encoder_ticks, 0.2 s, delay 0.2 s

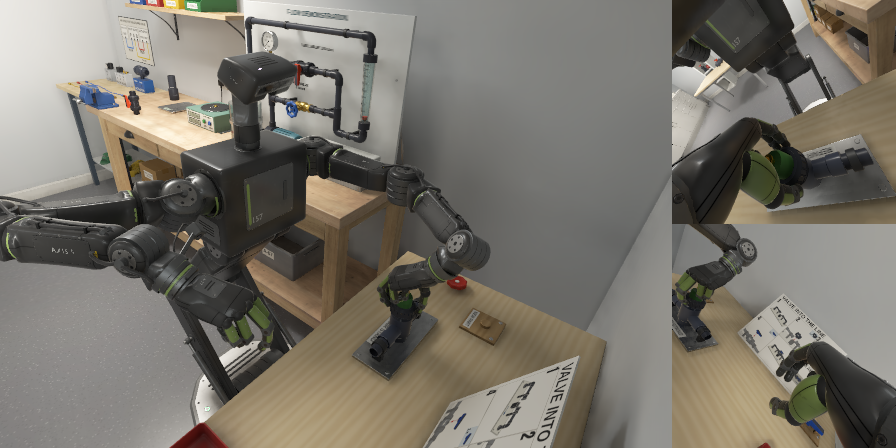R joints 50 105 -39 130 97 -37 10, 406 -323 220, 31 14 -94, 86 38 34, 30, tips 15 24 124, 24 69 125, 7 70 125, -10 40 66, -21 39 60. L joints 92 4 -93 44 125 -111 -120, 495 40 108, 0 0 -100, 97 26 0, 53, tips 16 -9 124, 24 -76 126, 6 -78 125, -10 -43 56, -22 -42 51. Torso joints 393. Base. Camera 773 -592 713, -52 68 -51, 77 64 5
2619,3243,1606,3525,3150,1632,2161,30,15,24,124,24,69,125,7,70,125,-10,40,66,-21,39,60,3098,2098,995,2544,3465,790,683,53,16,-9,124,24,-76,126,6,-78,125,-10,-43,56,-22,-42,51,393,0,0,2048

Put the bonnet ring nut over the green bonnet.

2619,3243,1606,3525,3150,1632,2161,30,15,24,124,24,69,125,7,70,125,-10,40,66,-22,39,59,3099,2097,996,2543,3466,789,683,68,15,-3,124,24,-87,126,6,-86,125,-10,-41,60,-21,-40,55,393,0,0,2048
